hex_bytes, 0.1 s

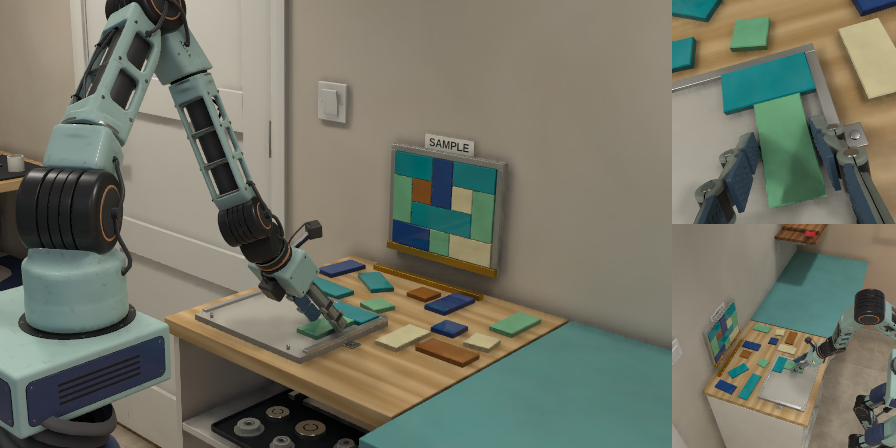R -12 603 1485, 44 76 49, 74 0 -67, 51. Base. Camera 640, 0 28 96, 100 -2 0

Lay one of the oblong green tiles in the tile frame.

8008008008008008008B2800800800
